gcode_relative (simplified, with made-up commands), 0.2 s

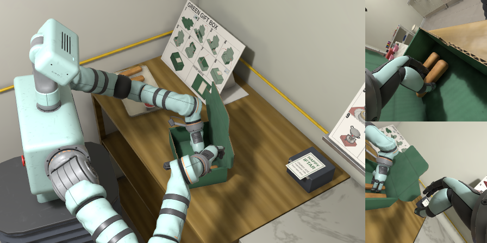R 462 -193 236, 35 23 -91, 75 51 42, 40, tips 12 13 105, 18 66 105, 4 66 105. L 492 12 28, 14 -1 -99, 9 100 0, 21, tips 13 -21 104, 17 -55 106, 3 -55 105. Base. Camera 66 -1131 1372, 22 69 -69, 95 -32 -2

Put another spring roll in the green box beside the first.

T1 G91 G1 X0.0 Y0.0 Z0.0 A0.0 B0.0 C0.0 S40.2
T2 G91 G1 X-0.9 Y-7.0 Z-0.9 A0.1 B0.3 C-0.1 S6.9
